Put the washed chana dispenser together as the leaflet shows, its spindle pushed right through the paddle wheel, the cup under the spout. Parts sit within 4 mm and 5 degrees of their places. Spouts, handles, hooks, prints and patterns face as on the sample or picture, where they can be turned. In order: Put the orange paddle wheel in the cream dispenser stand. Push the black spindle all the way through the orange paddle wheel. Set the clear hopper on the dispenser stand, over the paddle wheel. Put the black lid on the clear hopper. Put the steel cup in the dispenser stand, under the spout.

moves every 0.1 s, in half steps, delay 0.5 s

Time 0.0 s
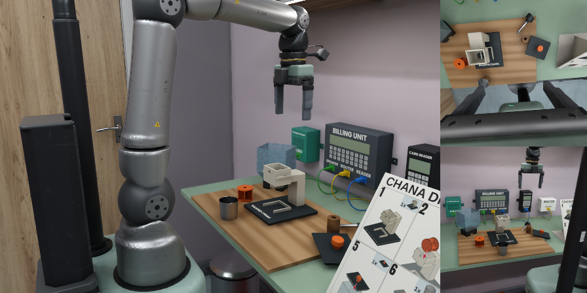C514 R547540488500600500542500409110e474476435

hold
R497504505497496501500
R492512511496492500500
R486522522493484501500
R479532530487476502500
R477540538483472502500
R473542540483470502500
R473542542483468502500
R473542542483468502500
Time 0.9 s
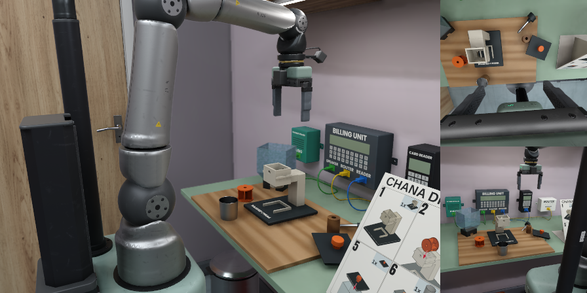C514 R546542489500600498546498411110e474477436

R474542543483468502500
R473542540484468500460
R474542543484468500460
R474542543483468502460
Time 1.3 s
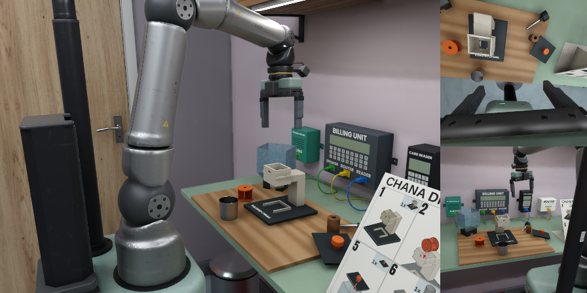C514 R541551498500599485564489424110e478478441

R474542543483468502460
R474542543483468502460
R475542541483468502476
R477542542483468502500
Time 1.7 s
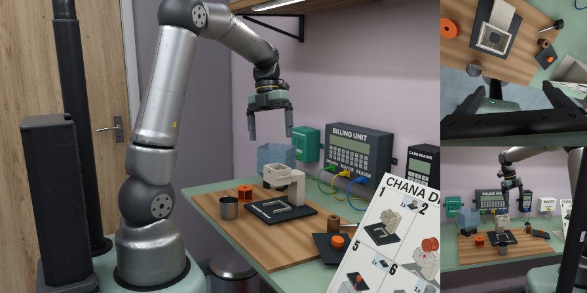C514 R535560507504596473581481445092e483480449

R476540544483468502500
R476542544483468502500
R476542544483468502500
R476540544484468500500
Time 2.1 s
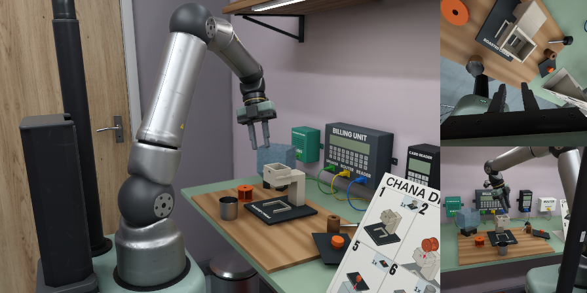C514 R529569516511592462592476469015e487485459

R476540544484468500500
R476542544483468502500
R476542544483468502500
R476542544483468502500
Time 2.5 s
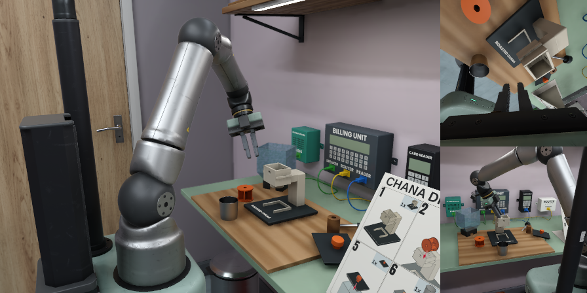C514 R525577525519587455597475493014e490491471

R478540545483468502500
R477542547483468502500
R477542547486468501500
R475540546484468500500
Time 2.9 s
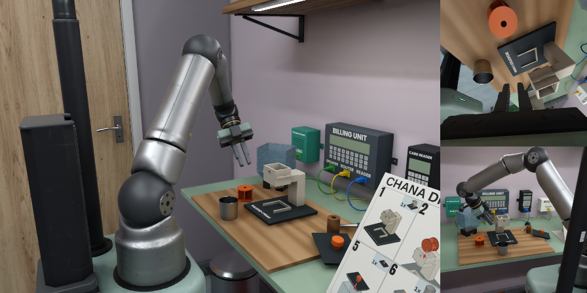C514 R519588536531580449595478523014e490499484

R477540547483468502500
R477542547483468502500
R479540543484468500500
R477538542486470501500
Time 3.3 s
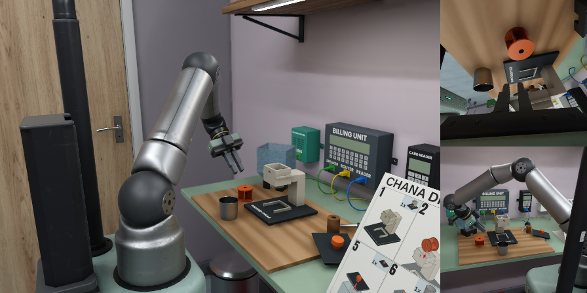C514 R513597546542574448586484548014e488509495

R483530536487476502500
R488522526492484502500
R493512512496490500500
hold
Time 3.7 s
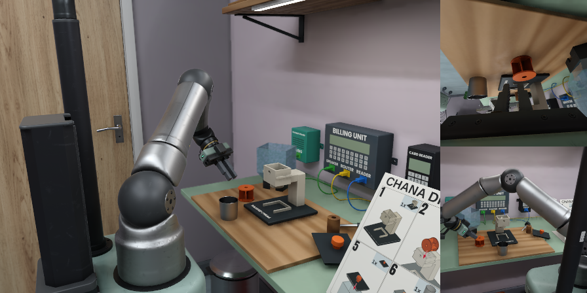C514 R508606556554568450572493569014e484521505

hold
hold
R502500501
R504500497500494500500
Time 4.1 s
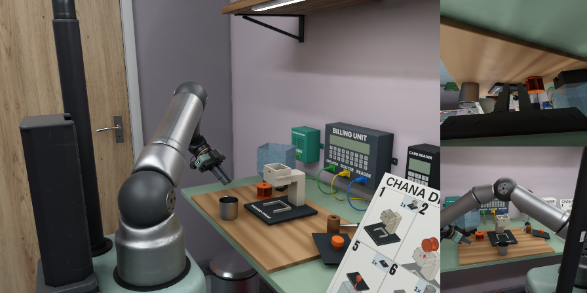C514 R505612563561565454560500580014e479529511

R507502495499488497500
R512502491500480496500
R517502489500472496500
R521500486498468495500
R521502486499466493500
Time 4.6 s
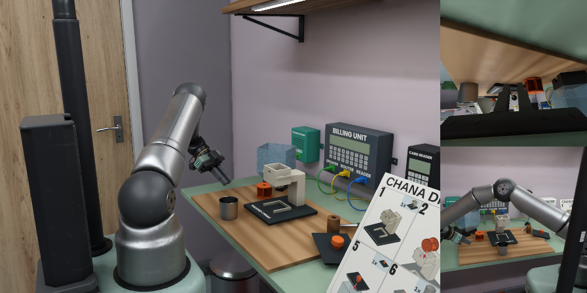C514 R505612563562564454559500581014e479530512

R521502486499464493500
R519502485499464493500
R518502487499466493500
R518502487499466493500e506472476
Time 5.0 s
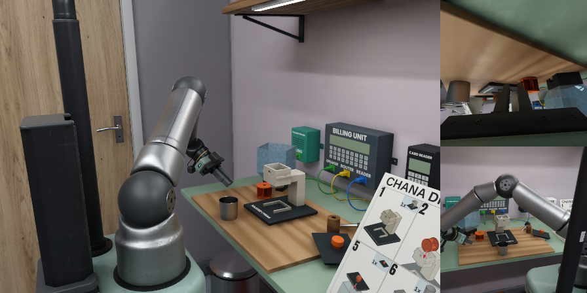C514 R507612561570562464547499588014e479524509

R518502487499464493500
R518502487498464495500
R518502487498466495500
R522504489499468493500
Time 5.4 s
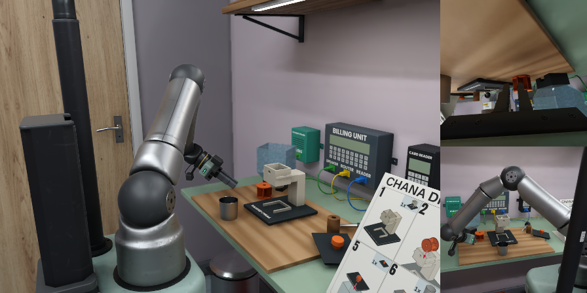C514 R512613558580558484521498598014e478516504

R534512496498474495500
R548518504499482497500
R550520509
R543516512
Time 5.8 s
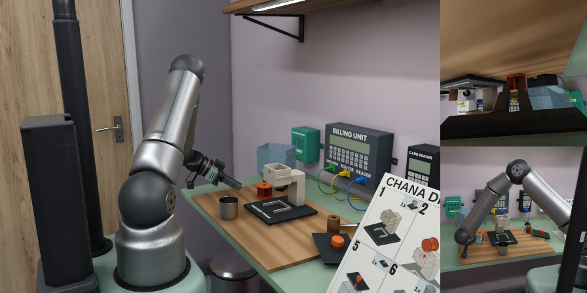C514 R516613556584554503497498600014e479510498

R535514510
R528512506
R516504504500498500500
R505502503
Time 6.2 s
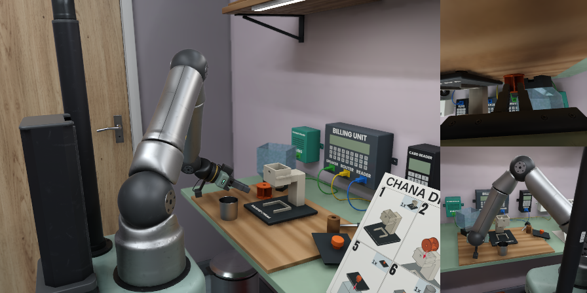C514 R524616554583551522474499597014e482508496

hold
R500500500500500500496
hold
R500500500500500500497
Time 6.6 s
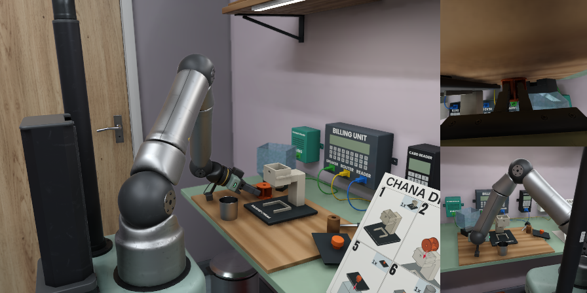C514 R532619557583550523474499597014e486511498

hold
R500500500500500500497
hold
hold
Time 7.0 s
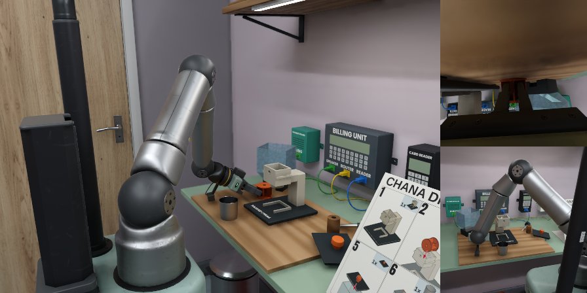C514 R533619557583550524473499596010e486511498

R500480500501502498500
R499460497504506500500
R500450496513512500505
R504448493521520503500
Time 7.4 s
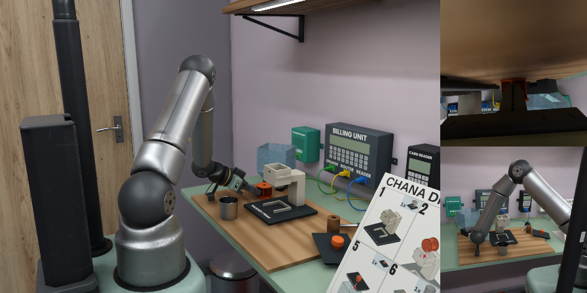C514 R533619557583550524473499596001e486511498

R503452495526524503500
R504458493527526501500
R504466493527526501500
R501468494528526504500
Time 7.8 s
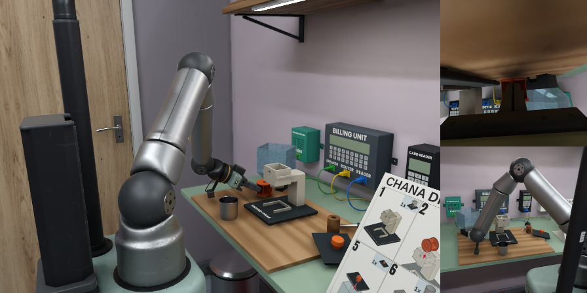C514 R533616557584550523474499597001e485509496

R502466492528526504500
R504466493527526501500
R504468493527526501500
R502468492527526501500
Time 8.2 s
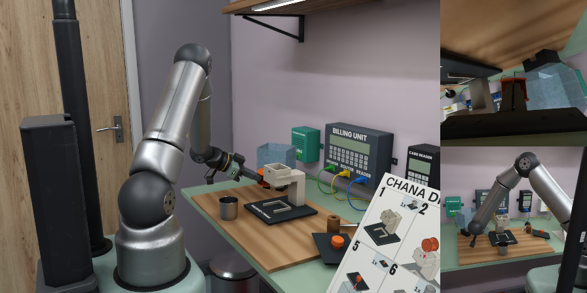C514 R533604555586548517492480598001e484504491

R502466492527526501500
R502468492528526504500
R502468492528526504500
R503470490527526501500
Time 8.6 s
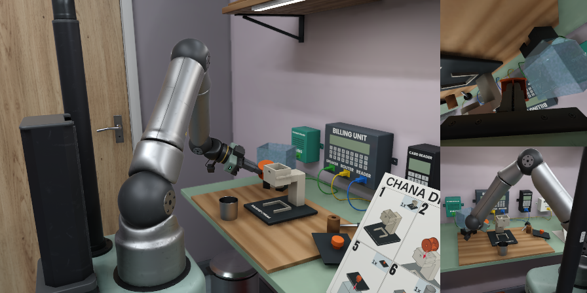C514 R534597554588546510511460591001e483501489

R503472490527526501500
R503470490526526503500
R503472490528526504500
R504476489529526502500
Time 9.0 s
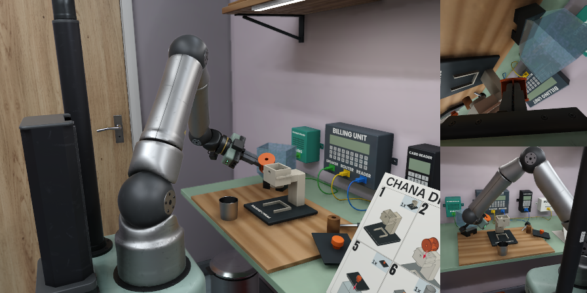C514 R534590552588547502529442576001e482499486

R505476487527526501500
R503478486526524503500
R503480486526524503500
R506480485529526502500
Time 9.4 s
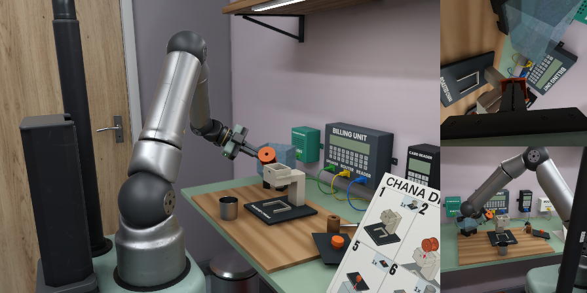C514 R535583550587549494544429556001e481497484

R507482483529526502500
R505484482526526503500
R505486482526526503500
R506486481526526503500
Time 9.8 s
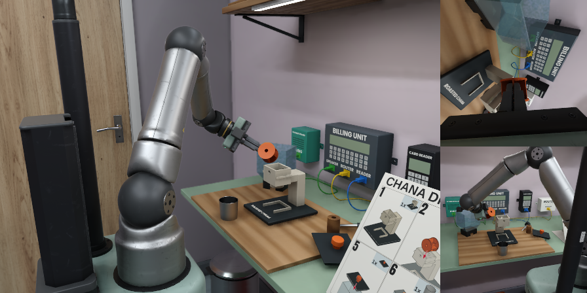C514 R536578547584552488553421530001e481494481

R507488479528526504500
R507490479529526502500
R508492477527526501500
R508494477526526503500
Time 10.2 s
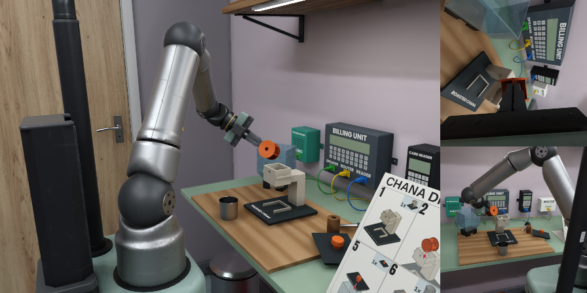C514 R537574543580557483558419502001e481492477

R508494477528524504500
R509496475528526504500
R510498474526526503500
R510500474526526503500
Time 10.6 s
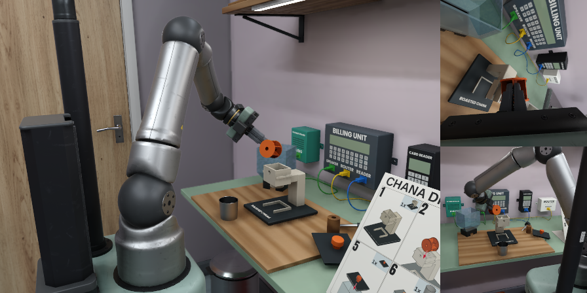C514 R538571539576562480557422473001e481490473

R510500474526524503500
R509500475524522502500
R508502481518516501500
R504502489511510501500
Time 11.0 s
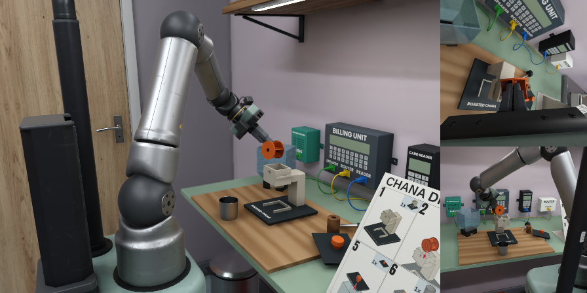C514 R540570534570568480551432447001e481487468

R503502495506506501500
R501500498
hold
hold
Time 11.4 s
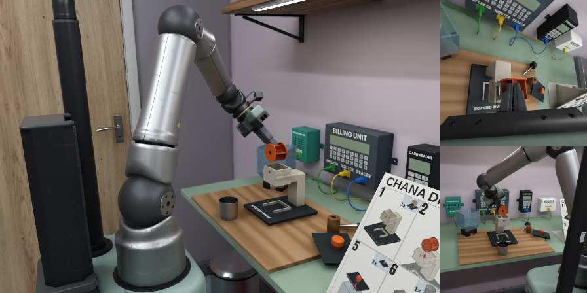C514 R542570528565573481540445426001e480484463

R500512500
R500522500498498499500
R502528501
R501530498
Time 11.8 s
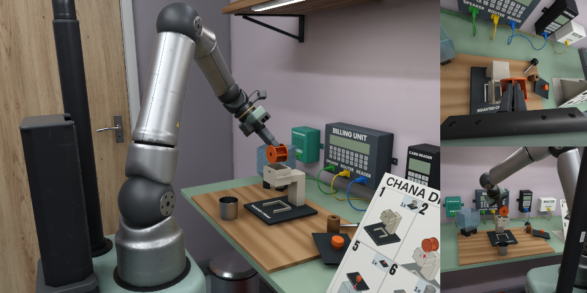C514 R543571526564575482536450421001e480484461

R501534498
R500538500
R500538500
R499532502
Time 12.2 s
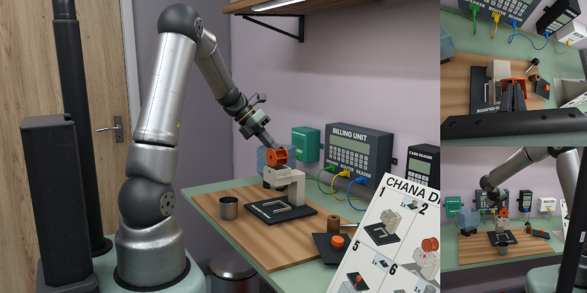C514 R543573526564575482536450422001e480484462

R500518500
hold
hold
R500500500500500500510
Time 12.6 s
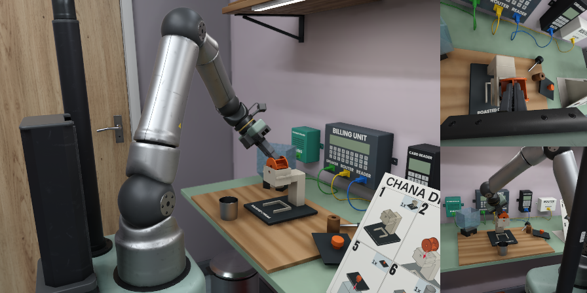C514 R543581526564574482536449422001e482486466

hold
hold
hold
hold
hold
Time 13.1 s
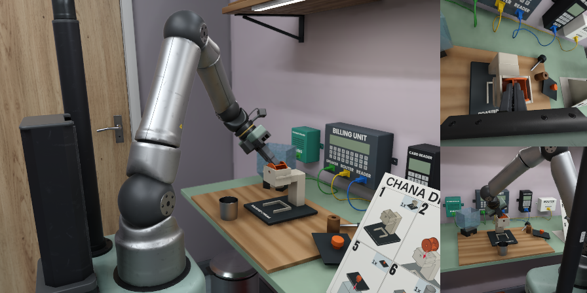C514 R543585526564574482536449422001e483487468

R490484506
R483470507501500503500
R495462497499494506500
R518464485498490512500
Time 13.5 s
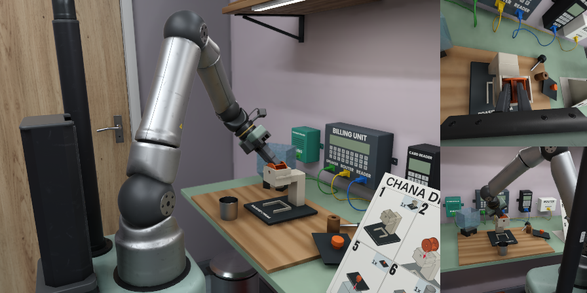C514 R543585526564574482536449422011e483487468

R549482465497486519500
R574504452496482520500
R585520444495480522500
R583524443495478522500
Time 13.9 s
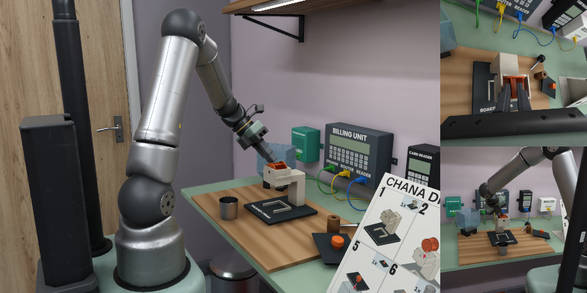C514 R541581527563575482538450422011e481486466

R582526442495480522500
R581530444495480522523
R580538446495480522500e565516481
R577542446495480522500
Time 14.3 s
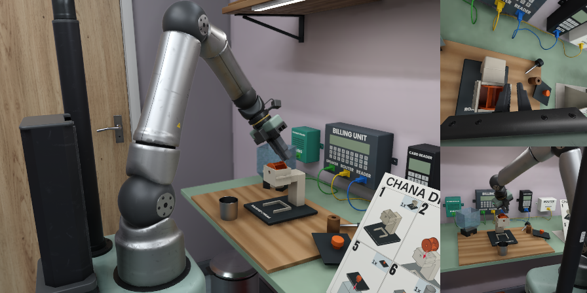C514 R553579519554583487553454429011e484484459

R575546445495480522500
R574546447495478522500
R571546450496480520500
R563542455497482519500
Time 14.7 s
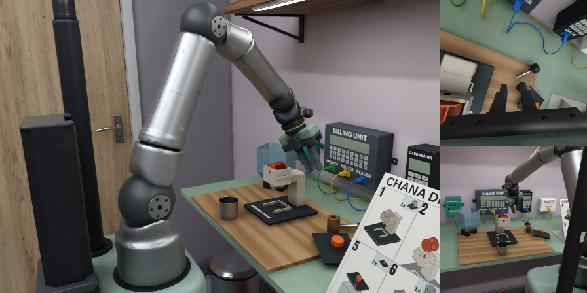C514 R571585506541591491571462440034e493485454

R548532467497486514500
R533520477498492508500
R515510490500496504500
hold
